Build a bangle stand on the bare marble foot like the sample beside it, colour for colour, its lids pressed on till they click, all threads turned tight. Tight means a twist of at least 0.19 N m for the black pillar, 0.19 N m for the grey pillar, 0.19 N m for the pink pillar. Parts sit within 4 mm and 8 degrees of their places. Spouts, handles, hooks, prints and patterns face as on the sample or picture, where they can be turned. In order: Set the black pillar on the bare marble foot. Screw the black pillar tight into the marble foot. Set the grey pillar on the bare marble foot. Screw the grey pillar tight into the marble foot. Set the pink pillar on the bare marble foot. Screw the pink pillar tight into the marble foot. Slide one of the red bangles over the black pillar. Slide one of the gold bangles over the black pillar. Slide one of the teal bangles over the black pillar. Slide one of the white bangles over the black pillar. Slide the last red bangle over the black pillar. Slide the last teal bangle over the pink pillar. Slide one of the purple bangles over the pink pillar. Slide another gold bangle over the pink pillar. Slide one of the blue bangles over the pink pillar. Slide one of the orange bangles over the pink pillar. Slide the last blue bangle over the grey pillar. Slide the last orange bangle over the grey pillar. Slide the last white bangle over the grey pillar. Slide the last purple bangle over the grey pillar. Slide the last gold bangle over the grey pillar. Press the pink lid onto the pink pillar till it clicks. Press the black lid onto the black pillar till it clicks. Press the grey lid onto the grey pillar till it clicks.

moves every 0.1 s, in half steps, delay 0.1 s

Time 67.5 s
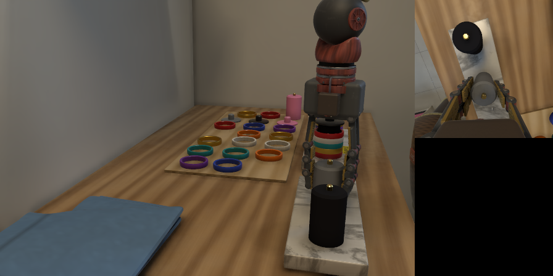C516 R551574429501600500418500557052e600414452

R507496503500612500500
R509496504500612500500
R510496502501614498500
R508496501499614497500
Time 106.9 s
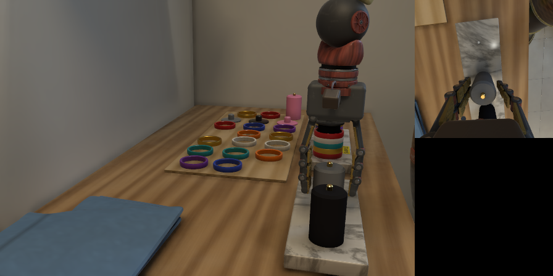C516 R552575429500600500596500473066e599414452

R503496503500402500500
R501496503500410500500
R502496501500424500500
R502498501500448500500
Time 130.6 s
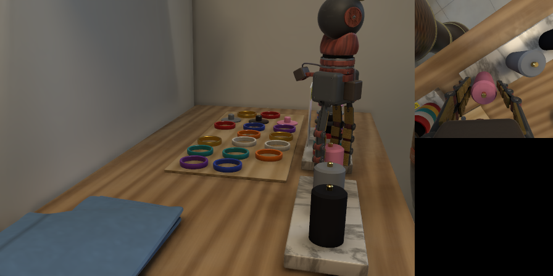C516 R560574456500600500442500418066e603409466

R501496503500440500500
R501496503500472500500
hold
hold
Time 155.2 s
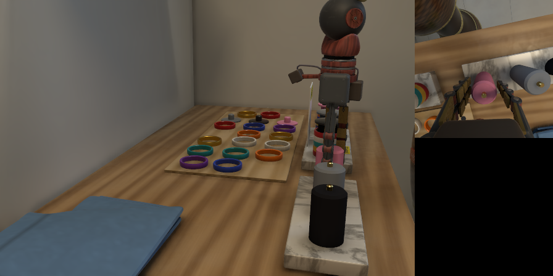C516 R560574456499600500458500409067e602409466

hold
hold
hold
hold
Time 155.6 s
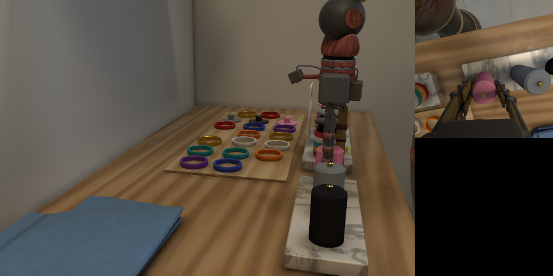C516 R560574456500600501458500409053e602409466

hold
R501496503500514500492
R501496503500544500500
R501496503500572500500
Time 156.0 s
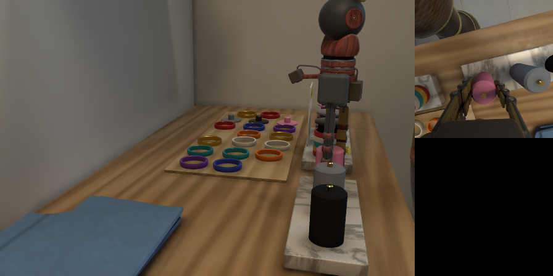C516 R560574456500600501451500413053e602409466

R501496503500594500500
R503496503500606500500
R503496503500610500500
R503496503500610500500
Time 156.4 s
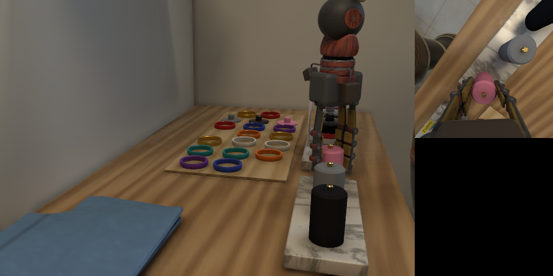C516 R560574455500600501403500476052e602409466

R505496504498610499500
R505496504498610499500
R506496502500610500500
R506496502500610500500
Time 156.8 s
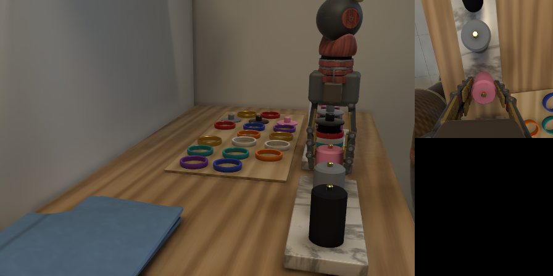C516 R559574456500600500411500545052e602409466

R507496503500610500500
R507496503500610500500
R507496503501610498500
R508496501501610498500
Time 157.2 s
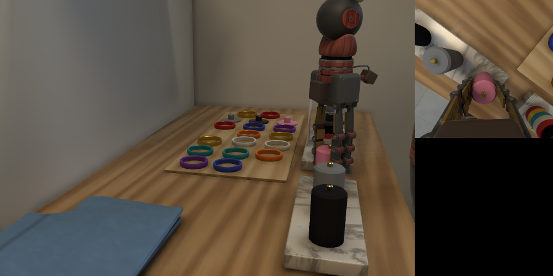C516 R559574456500600500482500598052e602409466

R508496501498610499500
R508496501498610499500
R506496500498610499500
R507496498498610499500
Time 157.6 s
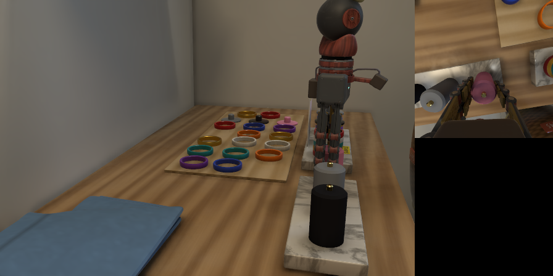C516 R559574456500600500550500586052e602409466

R507496498498610499500
R507496498498610499500
R505496498497610501500
R505496498497610501500
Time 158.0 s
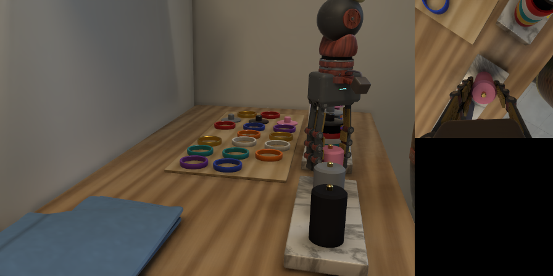C516 R559574456500600500597500523052e602409466

R505496498497610501500
R505496498497602501500
R504496500497588501500
R504496500498562499500
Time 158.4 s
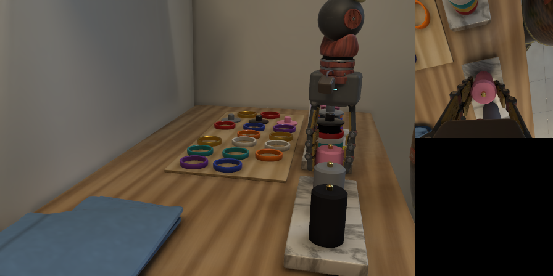C516 R560574456499600500583500444053e602409466

R504496500500532500500
R504498501
hold
hold
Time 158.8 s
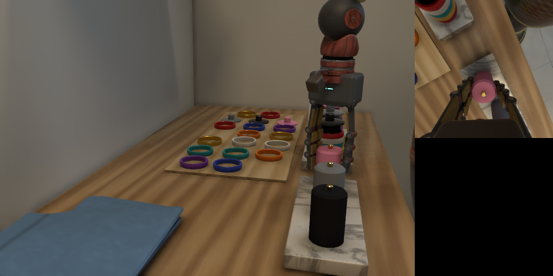C516 R559574456499600500575501434052e602409466

R506498502500502500531
hold
hold
hold
R502496501
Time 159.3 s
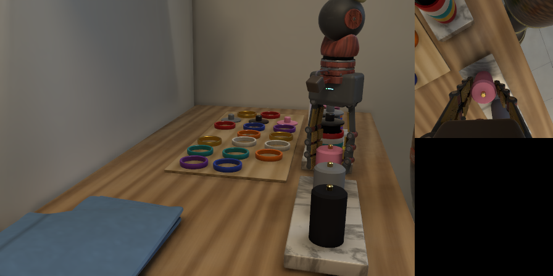C516 R560575456500600500575500433057e602409466

hold
hold
hold
R502490501
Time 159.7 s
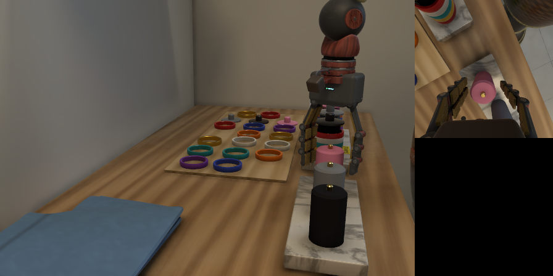C516 R560574456499600500574501433083e602409466

R502476501
R501456503
R503436503
R502430507500496500500
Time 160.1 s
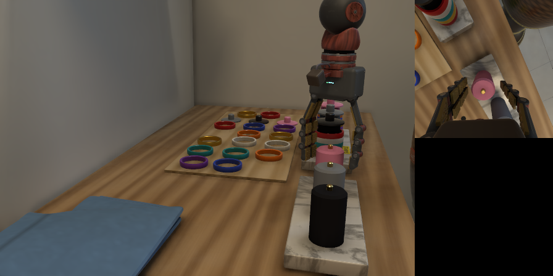C516 R560570456499600500574501433083e606406467

R499440513500488500500
R491458535501476498500
R479472569501464498500
R470482598500456500500
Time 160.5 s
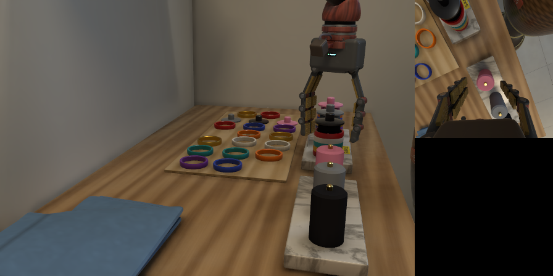C516 R559558459499600500580501440083e614399471

R466490615500452500500
R465494622500450500500
R465494622502450501500
R465498622504450501500
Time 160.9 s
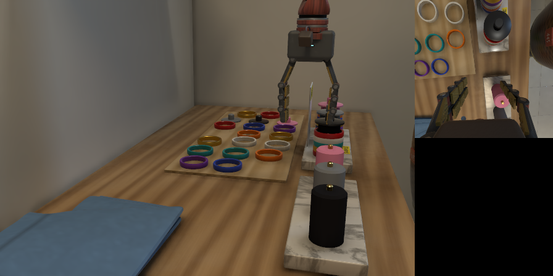C516 R552556482500600498596500471083e611400482

R465504622504450501500
R464512624502450501500
R463518623502450501500
R463522621504450501500
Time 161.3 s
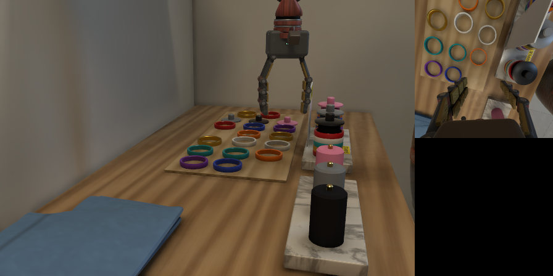C516 R544557508500600498600500508083e605403494

R466526620504450501500
R466528620504450501500
R464530619504450501500
R465528617502450501500
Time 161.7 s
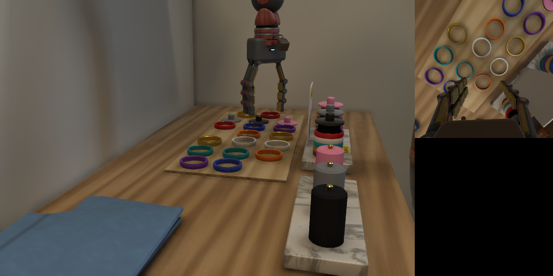C516 R536563533500600498590501544083e597412508

R465528617502450501500
R465528617504450501500
R465528617504450501500
R465528617504450501500
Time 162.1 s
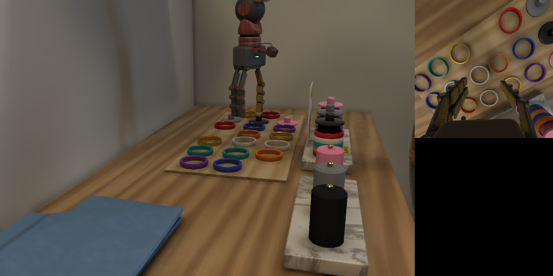C516 R528569559501600498567501574083e591423523

R463530617504450501500
R464528613502448501500
R467526607502448501500
R470522593503452503500
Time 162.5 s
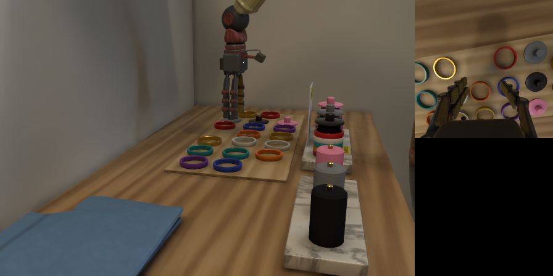C516 R520576584501600498535501594083e585439537

R476518577503454503500
R483512555504460501500
R489506534504470501500
R494502515502482501500
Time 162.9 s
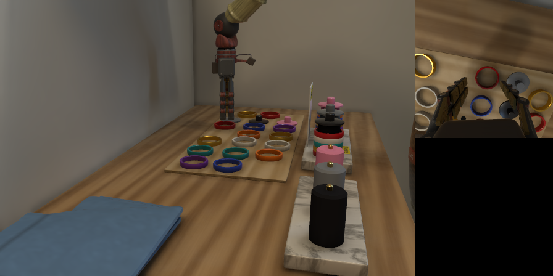C516 R515581602501600499502501600083e582452546

R499498504502492501500
R501496498
hold
hold
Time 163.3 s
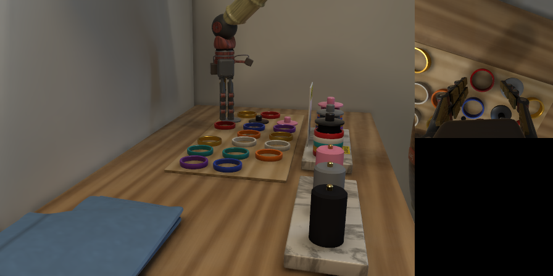C516 R514581604501600500493500600083e582454547

hold
hold
R500494494
hold
hold
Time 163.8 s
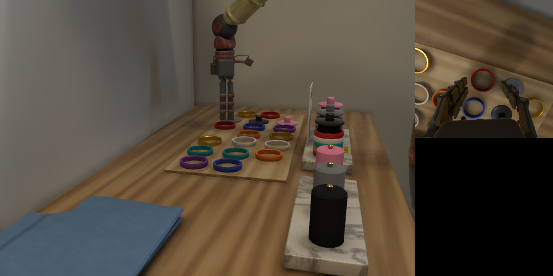C516 R514581603501600500493500600083e582454547

hold
R501506496
R502514494
R502526494
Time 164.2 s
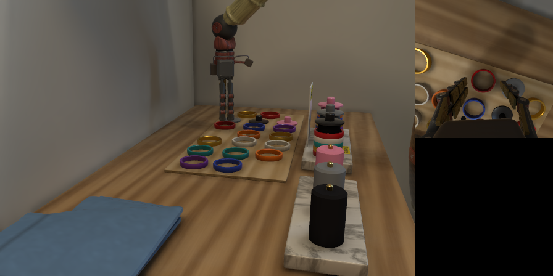C516 R514583603501600500493500600083e582454547

R500532496
R501528496
R501514498
R503502499
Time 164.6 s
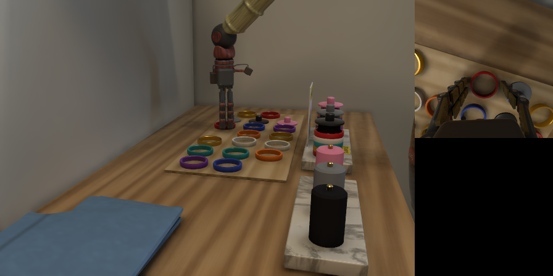C516 R513589603501600500493500600083e581459547

hold
hold
hold
R501496498500500500481
hold
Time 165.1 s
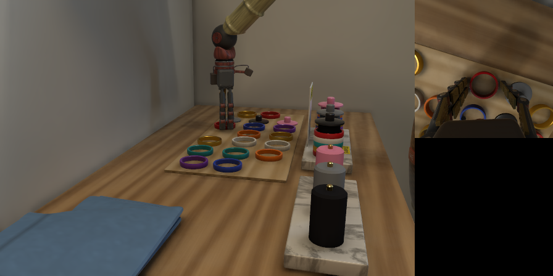C516 R514589603501600500493500600083e581459548

hold
hold
hold
R503496497
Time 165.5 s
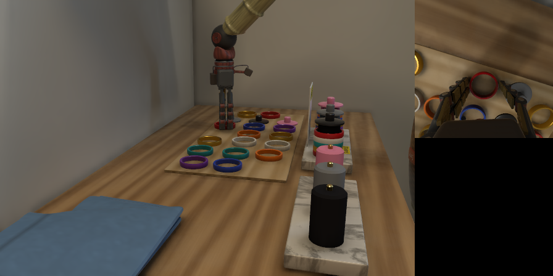C516 R513589603501600500493500600075e580460548

hold
hold
R501494496
R501482496500500500490
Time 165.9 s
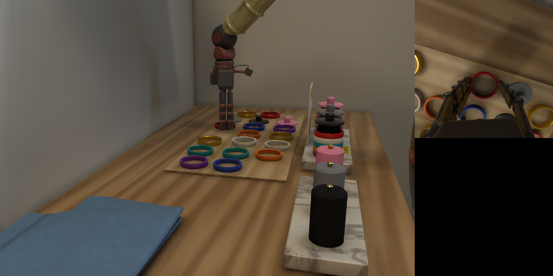C516 R514589603501600500493500600071e581460548

R501466496
R504454489500502500500
R506454472
R510462446500504500500
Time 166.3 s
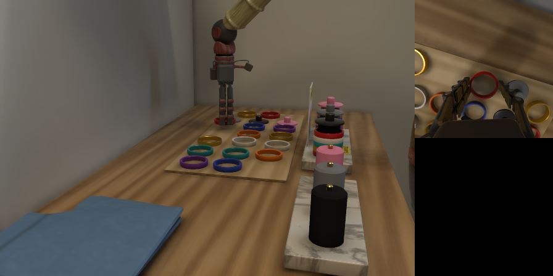C516 R514584602501600500494500600071e581455546

R514472420500506500500
R517474395500506500500
R520472377500504500500
R521472371498504499500
